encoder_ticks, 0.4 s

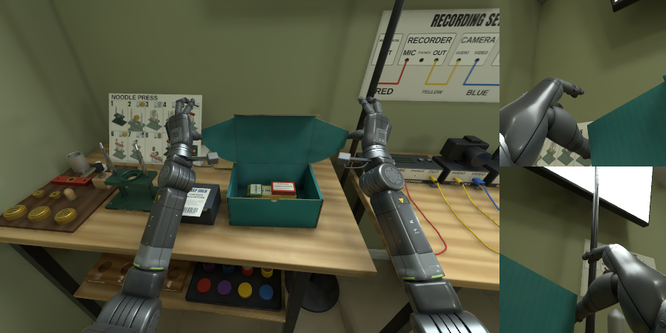R joints 50 17 -16 80 -52 -15 94, 745 -240 261, 97 19 -14, 20 -32 93, 96, tips 13 -12 123, 23 106 124, 6 106 125, -10 40 66, -21 39 60. L joints 44 7 -6 89 -45 -17 71, 717 242 257, 99 -8 -14, -16 -33 -93, 96, tips 12 12 123, 24 -103 125, 6 -106 125, -10 -40 66, -22 -40 59. Torso joints 244. Base. Head 6 29. Camera 128 9 491, 82 9 -56, 11 -99 -1
2615,2241,1870,2964,1455,1880,3117,96,13,-12,123,23,106,124,6,106,125,-10,40,66,-21,39,60,2545,2132,1982,3060,1532,1856,2854,96,12,12,123,24,-103,125,6,-106,125,-10,-40,66,-22,-40,59,244,0,0,2048,2117,2380

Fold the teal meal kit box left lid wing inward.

2558,2303,1811,3112,1526,1774,3092,96,16,-13,123,23,106,124,6,106,125,-10,40,66,-20,39,60,2482,2157,1931,3187,1546,1770,2851,96,16,13,123,24,-106,124,6,-106,125,-10,-41,67,-21,-40,58,244,0,0,2048,2118,2380
